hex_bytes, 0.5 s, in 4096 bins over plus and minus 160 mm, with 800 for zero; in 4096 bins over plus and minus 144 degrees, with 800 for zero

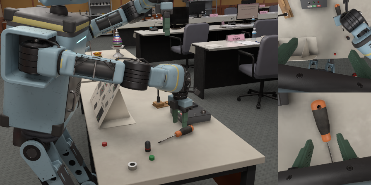R 162 541 1128, 0 100 0, 56 0 -83, 51. L 113 144 1228, 0 100 0, -1 0 -100, 110. Base. Camera 608, -1 33 94, 100 4 0

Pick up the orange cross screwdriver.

802809A357FA80380889F800800800800800800000800800800
